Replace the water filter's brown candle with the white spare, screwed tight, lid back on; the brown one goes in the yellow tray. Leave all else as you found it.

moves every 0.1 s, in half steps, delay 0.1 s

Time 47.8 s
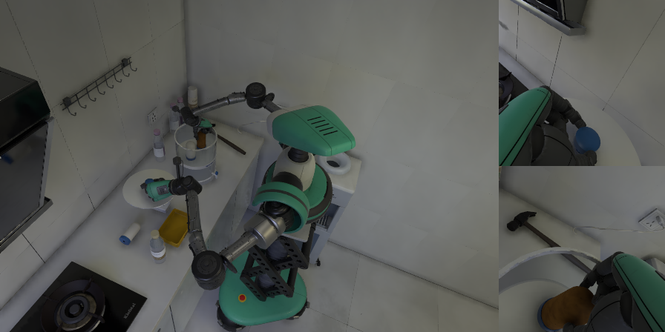C547 R467781563501600500560500580028t515516625i515576626m506543574r490540566l478539559e531714564 L428754457455557568584500555017t513476624i514431625m506455563r490457556l478458551e495731357

Rt501510498i502489498m500500499r500500498l501500499
Rt501517497i502481496m500500497r500500497l501500497
R500500500500498500500t501520496i502479495
R500500500500484500500t501520496i502478495m500500497r500500497
R500498500499466502500m500500497r500500497l500500498
R500498500499436502500m500500497l500500498
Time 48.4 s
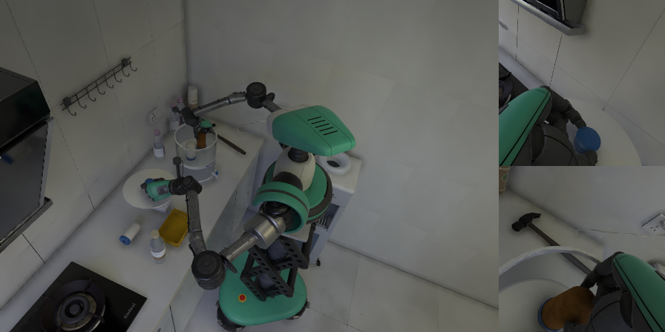C547 R467781563501600500556500583026t515518624i514574625m507543571r490540563l479540556e531713564 L428754457455557568584500555017t514476624i515431625m506455563r490457556l478458551e495731357

R500500500500408500500t501520496m500500497r500500497l500501498e554478539
R500500500500392500500
R500500500499390502500m500500497r500501497l500501498
R500500500499390502500e589500548
R500500500498390499500
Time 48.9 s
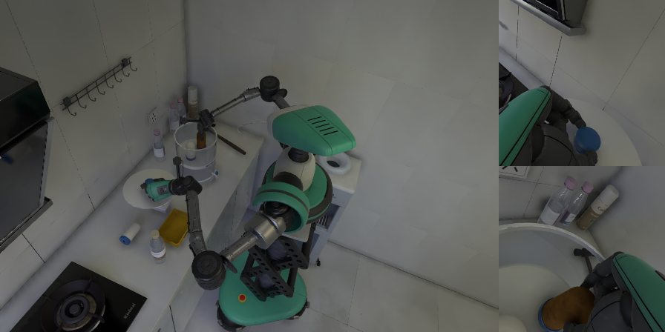C547 R467781563500600500468500595026t515518624i514574625m507543566r490540558l479541553e547710575 L428754457455557568584500555017t514476624i515431625m506455563r490457556l478458551e495731357

R501500498498390499500m500501498r500501498l500501498e591512536
R501500498497390501500
R501500498499400502500
R501502498497412501500i504479495m500501499r499502499
R501502498498418499500
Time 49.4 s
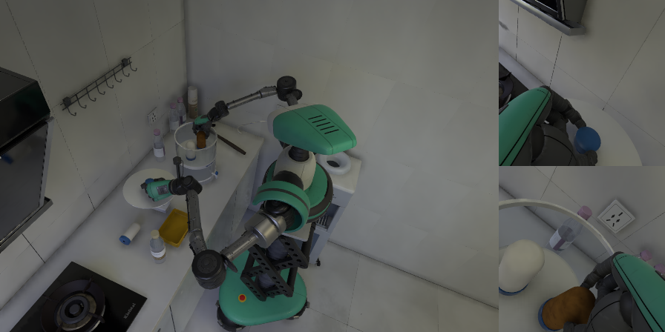C547 R467781563501600501404500527026t515518624i514574625m507544563r490541556l478542551e568713583 L428754457455557568584500555017t514476624i515431625m506455563r490457556l478458551e495731357

R500502500498420499500e508502501 Le498500499
R500502500497422501500
R500500500498422499500 Lt504482496
R500500500500416500500e470530495 Le500500500
R500500500499412502500
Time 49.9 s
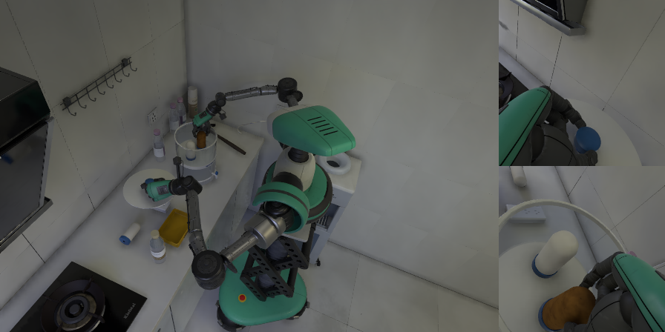C547 R466781563501600500410501456027t515518624i515574625m507545563r490543556l478542551e570715583 L428754457455557568584500555017t515476624i515431625m506455563r490457556l478458551e495731357

R501500498497404501500
R501500498500394500500
R500500500500388500500 Lt501483495
R500500500500388500500
R500500500500388500500e391504432
